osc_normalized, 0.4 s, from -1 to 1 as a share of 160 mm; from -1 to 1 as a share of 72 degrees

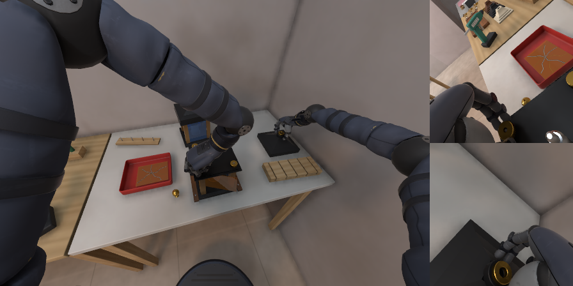R 716 -352 75, 1 -1 -100, 96 27 1, 47, tips 15 16 124, 24 77 126, 7 78 125, -10 40 66, -22 39 60. L 414 47 183, -1 0 -100, 20 -98 0, 18, tips 16 -30 124, 24 -65 125, 6 -62 125, -10 -43 56, -22 -41 51. Base. Head 0 45. Camera 132 -1 590, 71 0 -70, 0 -100 0

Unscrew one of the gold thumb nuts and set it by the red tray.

[0.000, 0.000, 0.000, 0.000, 0.000, 0.000, 0.02, 0.000, 0.000, 0.000, 0.000, 0.000, 0.000, 0.000, 0.000, 0.000, 0.000, 0.000, 0.000, 0.000, 0.000, 0.000, 0.001, 0.001, -0.025, 0.000, 0.000, 0.000, 0.57, -0.020, 0.092, 0.025, 0.007, -0.056, 0.015, 0.000, -0.039, 0.015, 0.000, 0.000, 0.000, 0.000, 0.000, 0.000, 0.000, 0.000, 0.000, 0.000, 0.000]
